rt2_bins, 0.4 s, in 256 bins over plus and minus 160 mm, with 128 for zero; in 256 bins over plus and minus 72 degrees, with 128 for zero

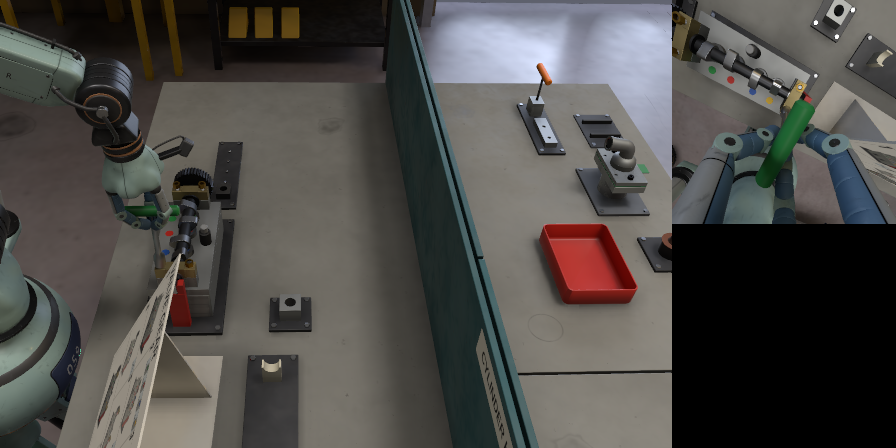R 256 46 245, 7 6 -100, -4 -100 -7, 4, tips 0 -12 146, 9 6 146, -6 4 146. Base. Camera 497 -758 977, 6 73 -68, 100 -6 3

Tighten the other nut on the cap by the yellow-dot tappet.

0 128 129 129 128 128 42 255 128 128 128 128 128 128 128 128 128 128 128 128
